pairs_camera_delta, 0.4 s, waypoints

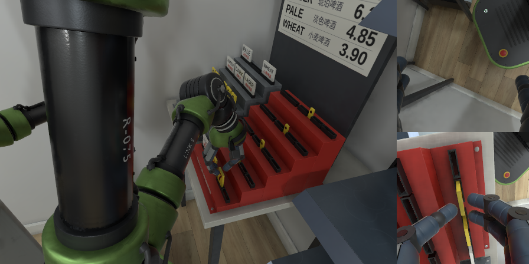R 61 95 620, -8 79 61, -98 5 -20, 12, tips 0 -15 144, 12 14 146, -12 13 146. L -297 96 799, 43 78 46, -82 55 -15, 126, tips 0 75 145, 12 -74 147, -12 -74 147. Base. Camera 549, 1 -78 -62

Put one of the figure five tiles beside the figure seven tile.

R: position x=-15 y=-138 z=+101 rotation rx=-3.4 ry=-1.2 rz=-1.8 grip=+4 thumb thumb_x=+0 thumb_y=-2 thumb_z=+1 index index_x=+0 index_y=+2 index_z=+0 middle middle_x=+0 middle_y=+2 middle_z=+1 | L: position x=+0 y=+0 z=+0 rotation rx=+0.0 ry=+0.0 rz=+0.0 | base forward=+0 left=+0 turn_left=+0.0
